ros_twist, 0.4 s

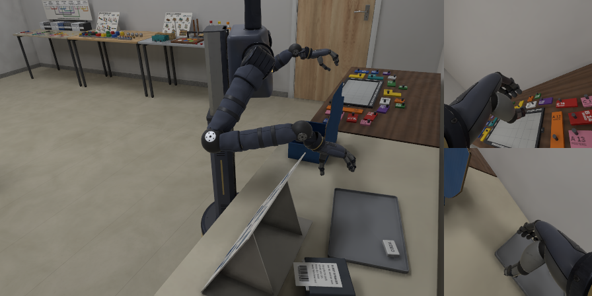R 353 -406 851, 19 0 -98, 97 15 19, 84, tips 15 -3 124, 21 96 125, 4 96 125, -12 97 122, -27 95 107. L 469 390 1008, 62 0 -79, -79 0 -62, 30, tips 15 -24 124, 21 -69 125, 4 -69 125, -12 -70 122, -27 -72 109. Base. Camera 82 -1494 1543, -12 87 -48, 99 10 -6

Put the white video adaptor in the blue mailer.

right_twist: {linear: {x: 0.094, y: -0.181, z: -0.018}, angular: {x: 0.15, y: 0.00, z: -1.46}}
right_gripper: {position: 0.084}
right_thumb: {thumb_x: 0.000, thumb_y: 0.000, thumb_z: 0.000}
right_index: {index_x: 0.000, index_y: 0.000, index_z: 0.000}
right_middle: {middle_x: 0.000, middle_y: 0.000, middle_z: 0.000}
right_ring: {ring_x: 0.000, ring_y: 0.000, ring_z: 0.000}
right_little: {little_x: 0.000, little_y: 0.000, little_z: 0.000}
left_twist: {linear: {x: 0.000, y: 0.000, z: 0.000}, angular: {x: 0.00, y: 0.00, z: 0.00}}
left_gripper: {position: 0.030}
left_thumb: {thumb_x: 0.000, thumb_y: 0.000, thumb_z: 0.000}
left_index: {index_x: 0.000, index_y: 0.000, index_z: 0.000}
left_middle: {middle_x: 0.000, middle_y: 0.000, middle_z: 0.000}
left_ring: {ring_x: 0.000, ring_y: 0.000, ring_z: 0.000}
left_little: {little_x: 0.000, little_y: 0.000, little_z: 0.000}
cmd_vel: {linear: {x: 0.000, y: 0.000}, angular: {z: 0.000}}
